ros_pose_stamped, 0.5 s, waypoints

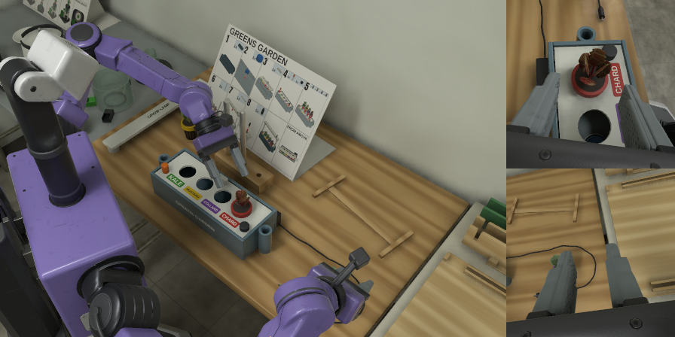R 458 -387 300, 74 28 -62, 35 -94 0, 32. L 420 61 159, 8 -74 -66, -99 -11 0, 61. Base. Camera 67 -749 1133, 31 61 -73, 89 -46 0
right_pose: {position: {x: 0.4578, y: -0.3865, z: 0.3001}, orientation: {x: -0.885, y: -0.159, z: -0.430, w: 0.079}}
right_gripper: {position: 0.0321}
left_pose: {position: {x: 0.4196, y: 0.0611, z: 0.1589}, orientation: {x: 0.680, y: -0.608, z: 0.304, w: 0.274}}
left_gripper: {position: 0.0610}
base: {forward: 0.0000, left: 0.0000, turn_left: 0.000}

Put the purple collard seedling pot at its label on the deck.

right_pose: {position: {x: 0.4525, y: -0.4249, z: 0.3080}, orientation: {x: -0.883, y: -0.170, z: -0.429, w: 0.085}}
left_pose: {position: {x: 0.4489, y: -0.0346, z: 0.1850}, orientation: {x: 0.707, y: -0.578, z: 0.314, w: 0.259}}
left_gripper: {position: 0.0670}
